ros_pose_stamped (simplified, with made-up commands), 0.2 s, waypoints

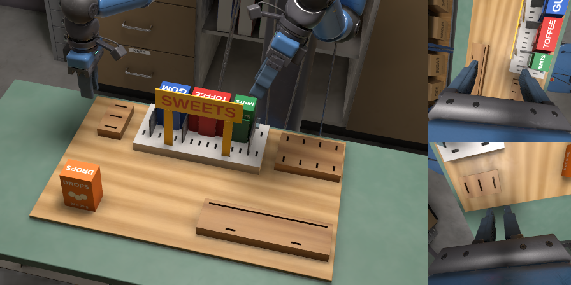R 601 -220 154, 0 0 -100, 96 29 0, 20. L 510 166 274, 38 -25 -89, -91 -28 -31, 80. Base. Camera 1453 538 1078, -64 -32 -70, -49 87 5
right_pose: {position: {x: 0.6007, y: -0.2196, z: 0.1543}, orientation: {x: -0.597, y: -0.802, z: 0.000, w: 0.000}}
right_gripper: {position: 0.0203}
left_pose: {position: {x: 0.5096, y: 0.1657, z: 0.2738}, orientation: {x: -0.766, y: 0.598, z: -0.234, w: 0.019}}
left_gripper: {position: 0.0795}
base: {forward: 0.0000, left: 0.0000, turn_left: 0.000}

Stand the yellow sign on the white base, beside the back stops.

right_pose: {position: {x: 0.6012, y: -0.2203, z: 0.1547}, orientation: {x: -0.600, y: -0.800, z: -0.002, w: 0.000}}
left_pose: {position: {x: 0.5084, y: 0.1719, z: 0.2678}, orientation: {x: -0.768, y: 0.598, z: -0.228, w: 0.021}}
base: {forward: -0.0002, left: -0.0004, turn_left: 0.000}
